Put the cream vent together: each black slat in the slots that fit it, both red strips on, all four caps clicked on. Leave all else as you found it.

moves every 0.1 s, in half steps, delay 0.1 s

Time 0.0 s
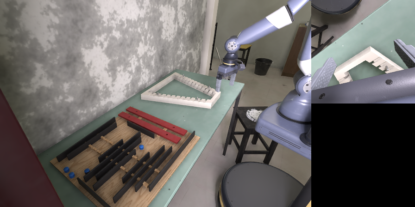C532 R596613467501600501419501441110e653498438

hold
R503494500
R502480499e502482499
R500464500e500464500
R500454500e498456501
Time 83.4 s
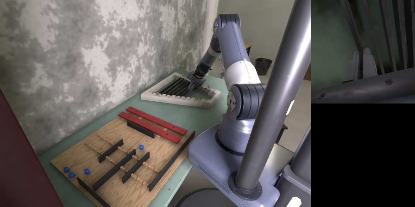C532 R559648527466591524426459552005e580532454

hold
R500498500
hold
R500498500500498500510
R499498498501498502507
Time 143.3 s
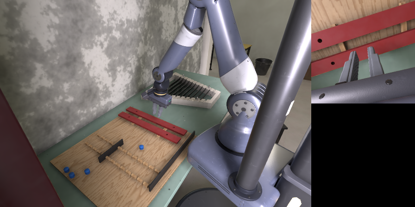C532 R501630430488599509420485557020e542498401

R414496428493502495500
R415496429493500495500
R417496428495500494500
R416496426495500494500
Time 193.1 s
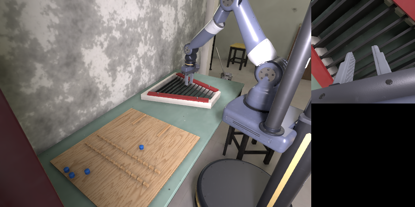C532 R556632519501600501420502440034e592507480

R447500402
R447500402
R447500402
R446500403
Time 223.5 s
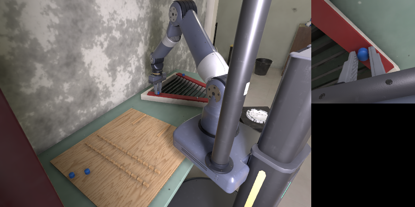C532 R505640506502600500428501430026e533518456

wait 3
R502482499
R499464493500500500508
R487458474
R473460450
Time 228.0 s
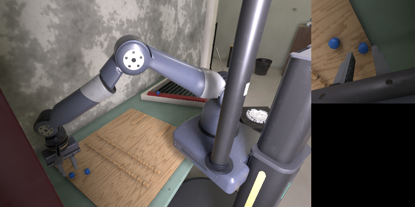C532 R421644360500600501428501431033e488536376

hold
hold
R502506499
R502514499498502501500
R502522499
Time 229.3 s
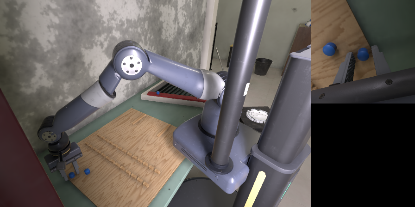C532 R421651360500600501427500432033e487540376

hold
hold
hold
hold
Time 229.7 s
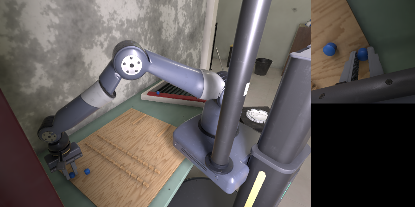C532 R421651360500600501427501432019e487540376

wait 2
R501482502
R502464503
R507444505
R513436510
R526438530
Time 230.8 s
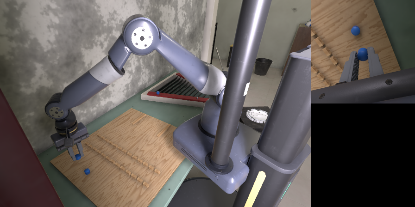C532 R429634370500600500427500432019e496522383

R573494582
R575496584
R575496584
R575496584
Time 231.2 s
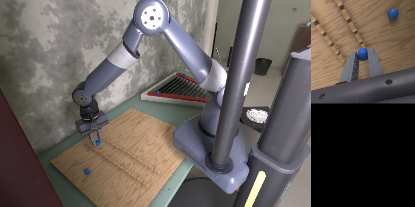C532 R444632387500600500427500431019e504512392

R573496582
R575496584
R575496581
R576498580
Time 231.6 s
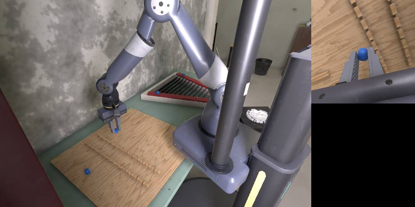C532 R460631406500600500427500431019e512505401

R578498579
R578496579
R578496579
R578496579
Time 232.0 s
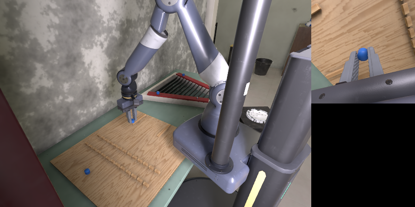C532 R477631423500600500427500431019e520500410

R580496577
R581496576
R584496576
R584496576
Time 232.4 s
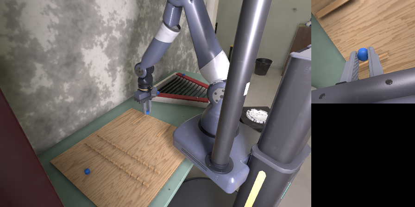C532 R494630439500600499427500431019e529497419

R584496574
R585496571
R588496568
R588496568
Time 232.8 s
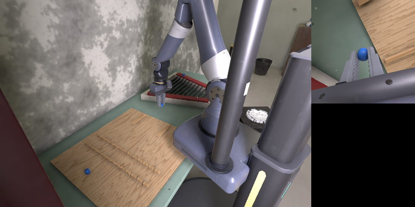C532 R512630455500600499427500431019e539496427

R590496569
R591496566
R593496562
R596496559
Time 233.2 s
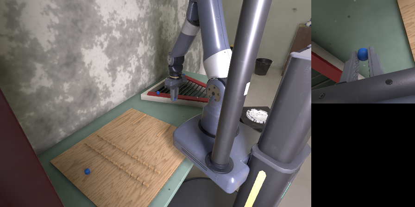C532 R531629469500600499427499431019e549495433

R596496556
R598496555
R597500548
R586514541
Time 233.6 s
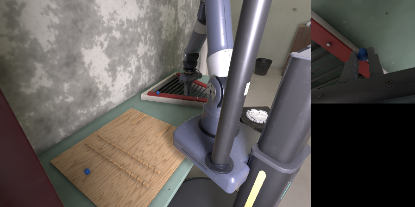C532 R551628481500600499427499431019e560496439

R570526534
R541532519
R515530509
R501518502
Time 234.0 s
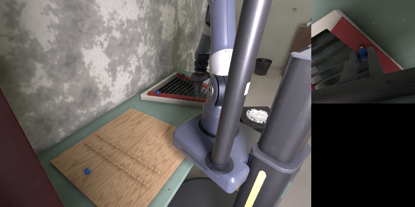C532 R566633487500600499427499431019e567500446

hold
hold
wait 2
R499500498
R498500497
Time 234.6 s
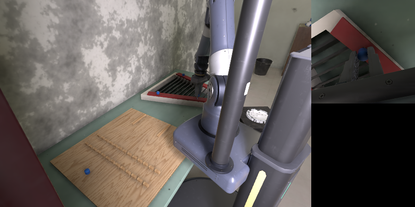C532 R566635488501600499427500431019e567502448

hold
hold
hold
R500504500
R501508502500498500500
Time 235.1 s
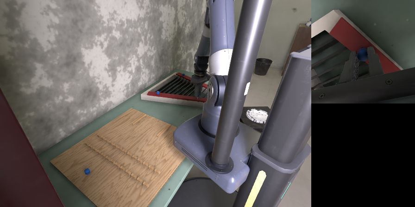C532 R566636488500600499427500431019e567502448

R501510502
R502510499
R502510499
R500510500
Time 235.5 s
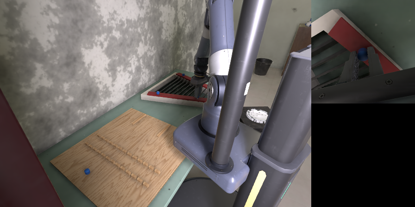C532 R566638488501600499428500431019e567503450

R500510500
R502510499
R502510499
R502514499
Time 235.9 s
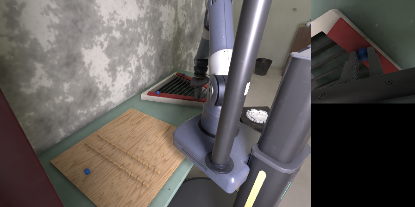C532 R566639488500600499428500431019e567504451

R500518497
R500520497
R500522497
R500520497
R500512497
R500504497
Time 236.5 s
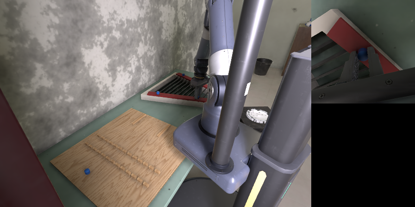C532 R566639488500600500428500431019e567504451

R500502497
hold
hold
R500502497500500500510
R500502497500500500507
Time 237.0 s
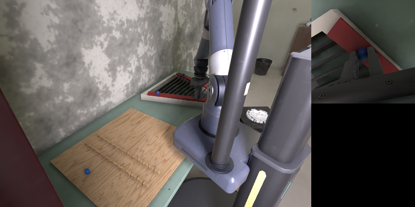C532 R566639488501600499428500431019e567504451

R500502500
hold
R500494500
R502486499
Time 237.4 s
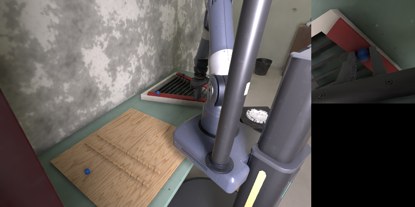C532 R566639488501600499428500431026e567504451

R502480499
R500478500
R500484500
R499492498
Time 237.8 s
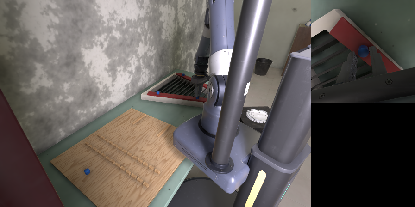C532 R566636488501600500428500431026e567502448

hold
hold
R502500499500500500474
hold
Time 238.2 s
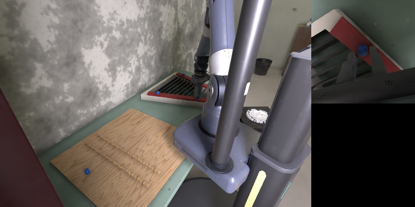C532 R566635488501600499428500431026e567502448

hold
hold
hold
hold
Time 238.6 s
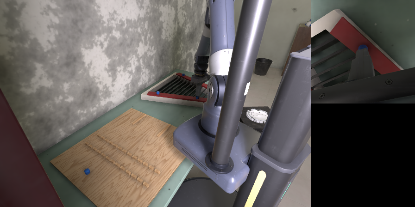C532 R566635488501600499428500431000e567502448

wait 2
R500504500
R500510500
R500516500
R500518500
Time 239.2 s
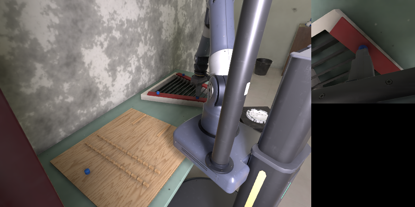C532 R566636488501600499428500431000e567502449

R500524500
R500530500
R500532500
R500528500
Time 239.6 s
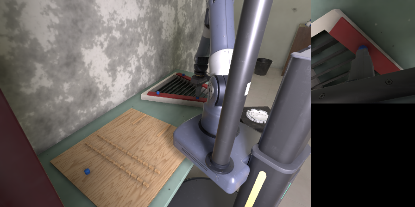C532 R566637488501600500428500431000e567502449

R500514500
R500498500
R500494500
hold
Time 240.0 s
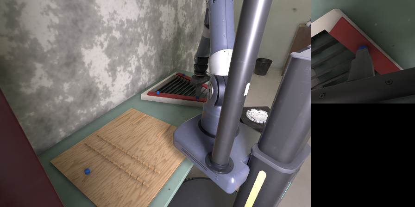C532 R566636488501600499428500431000e567502449

hold
hold
R499502498
R500508500
R500514500
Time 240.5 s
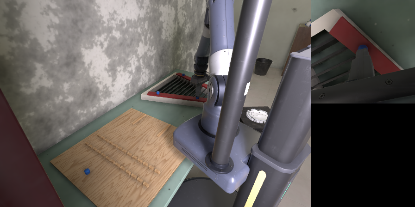C532 R566636488501600499428500431000e567502448

R502518499
R502524499
R502530499
R502532499
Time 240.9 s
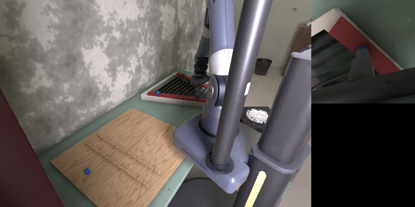C532 R566637488500600500428500431000e567502449

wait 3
R502534499
hold
hold
R502526499
R502516499
R502504499
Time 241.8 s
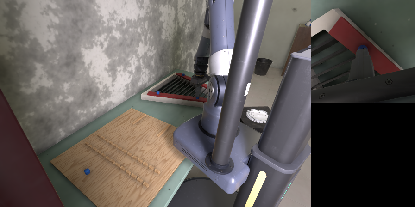C532 R566637488500600500428500431000e567503449

R502496499
R502494499
hold
hold
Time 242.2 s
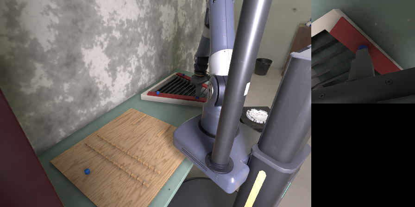C532 R566636488501600499428500431000e567502448

hold
R500500500500500500529
hold
hold
hold
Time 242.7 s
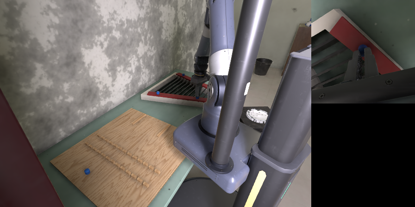C532 R566636488501600499428500431013e567502448

hold
hold
R500504500
R500512500501502502500
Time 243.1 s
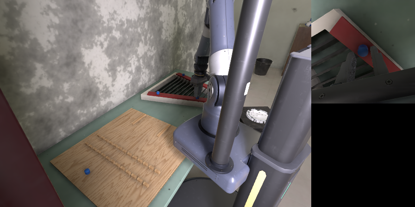C532 R566636488501600499428500431029e567502448

R500518497
R500520497
R500516500
hold
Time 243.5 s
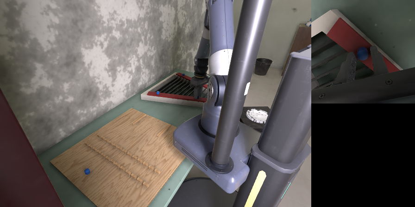C532 R566639488500600500427500431029e567504451

hold
R502498499502500499471
hold
hold
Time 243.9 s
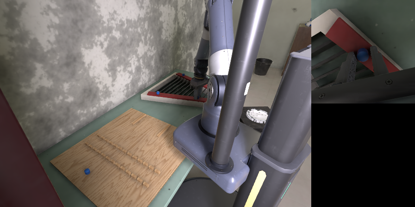C532 R566640488500600500427501431020e567504451

hold
hold
R499498498
R499496498
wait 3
R500494500
hold
hold
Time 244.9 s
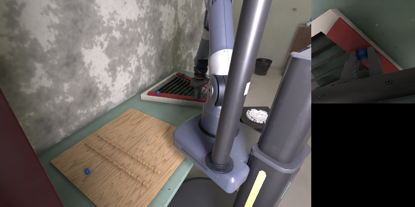C532 R566640488500600500427500431019e567504451

R500496500
R500498500500500500510
R500500500500500500507
R500500497
hold
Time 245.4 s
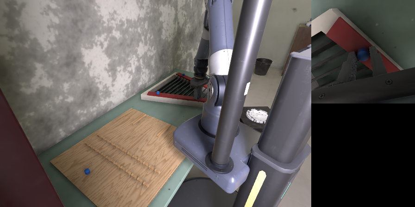C532 R566640488500600500427500431026e567504451

hold
hold
R502482499
R496464498500500500508
R474456487
